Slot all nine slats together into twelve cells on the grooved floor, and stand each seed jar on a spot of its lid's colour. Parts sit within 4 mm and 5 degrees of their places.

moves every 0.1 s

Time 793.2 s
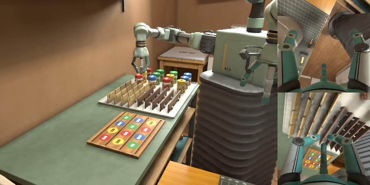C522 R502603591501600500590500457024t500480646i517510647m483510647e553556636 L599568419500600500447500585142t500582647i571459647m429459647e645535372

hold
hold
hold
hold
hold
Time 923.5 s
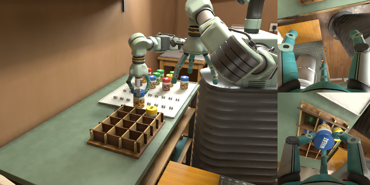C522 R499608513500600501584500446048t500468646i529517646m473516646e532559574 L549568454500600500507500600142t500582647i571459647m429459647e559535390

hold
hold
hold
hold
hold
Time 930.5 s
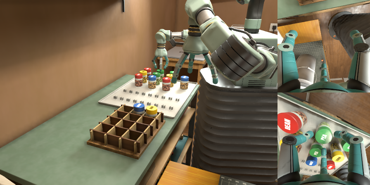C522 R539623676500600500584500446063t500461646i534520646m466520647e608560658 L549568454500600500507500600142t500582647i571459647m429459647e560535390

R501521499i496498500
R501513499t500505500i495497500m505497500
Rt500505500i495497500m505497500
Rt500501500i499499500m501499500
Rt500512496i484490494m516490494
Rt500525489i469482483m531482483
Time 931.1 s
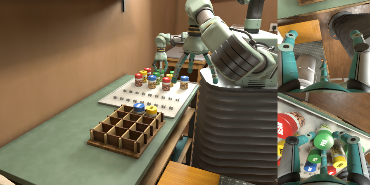C522 R539629676500600500584500446052t500466647i530517647m471516647e607561658 L549568454500600500507500600142t500582647i571459647m429459647e560535390

Rt500534483i459476472m541477472
Ri460477474m539477473
hold
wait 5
R501485499
R501471498
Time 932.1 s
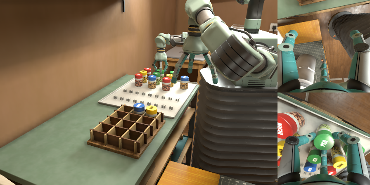C522 R539629676500600500584500446048t500468645i528517646m473516646e607561658 L549568454500600500507500600142t500582647i571459647m429459647e560535390

R500449496
R498436490
R492434475
R485444456
R479464439
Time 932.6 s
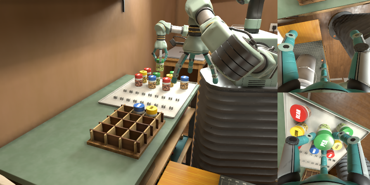C522 R537605669499600500584500446048t500468645i528517646m473516646e606556658 L549568454500600500507500600142t500582647i571459647m429459647e560535390

R475481429
R474494425
R474497424e463500488
R474498424
R474498423
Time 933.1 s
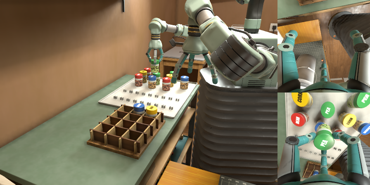C522 R526601640500600501584500446048t500468645i528517646m473516646e592555654 L549568454500600500507500600142t500582647i571459647m429459647e560535390

R474498423
R474498423
R474498424
R474498424
R474498424
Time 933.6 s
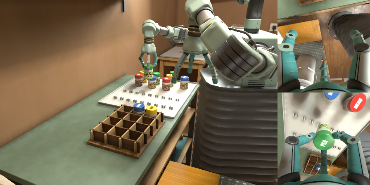C522 R513601603500600500584500446048t500468645i528517646m473516646e569557642 L549568454500600500507500600142t500582647i571459647m429459647e560535390

R474498424
R474498424
R474498425
R474498425
R474498425
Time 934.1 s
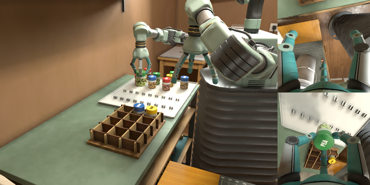C522 R501601569501600500584500446048t500468645i528517646m473516646e547557619 L549568454500600500507500600142t500582647i571459647m429459647e560535390

R475498425
R475498425e468500429
R475498425e473500425
R475499427e479499422
R478506434500501501500e485496428 Le499500501
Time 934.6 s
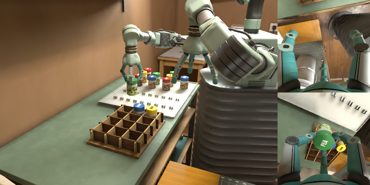C522 R488601535501600500584499446048t500468645i528517646m473516646e533556588 L549568454500600500507500600142t500582647i571459647m429459647e560535390

R481514446t500531485i461476474e491500436
R488519466e496505458
R494517484e499509478
R499510498
R501504502
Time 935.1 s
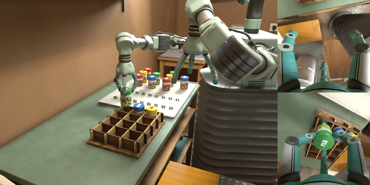C522 R483608520500600501584500445048t500468645i528517646m473516646e531557571 L549568454500600500507500600142t500582647i571459647m429459647e559535390

hold
hold
hold
hold
hold
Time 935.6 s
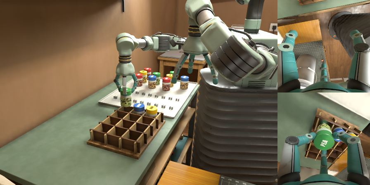C522 R483608520500600500584500445048t500468645i528517646m473516646e531558571 L549568454500600500507500600142t500582647i571459647m429459647e560535390

R502499503
hold
R502499503
hold
hold
hold
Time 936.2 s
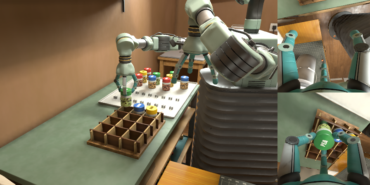C522 R483608521500600500584500445048t500468645i528517646m473516646e531558571 L549568454500600500507500600142t500582647i571459647m429459647e560535390

R501507501
R501517501
R501527501
R501529500
R502531500
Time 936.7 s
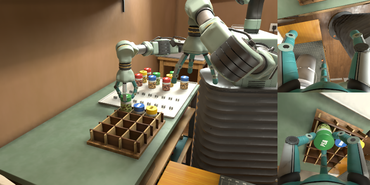C522 R483618520500600500584500445048t500468645i528517646m473516646e532563571 L549568454500600500507500600142t500582647i571459647m429459647e560535390

R502529501
R502523501
R502516502t500524490i469480483m531481483
R501506501t500509497i488493496m511493496
Rt500499500i501500500m499500500
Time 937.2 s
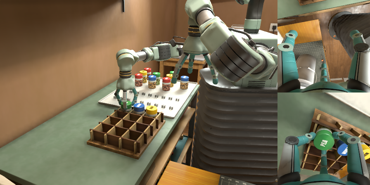C522 R483627521500600500584500445050t500467646i529517646m472516646e532570571 L549568454500600500507500600142t500582647i571459647m429459647e560535390

Rt500498500i501501500m498501500
Rt500497500i502502500m498502500
Rt500497500i503502500m497502500
Rt500495500i504502500m495503500
Rt500497500
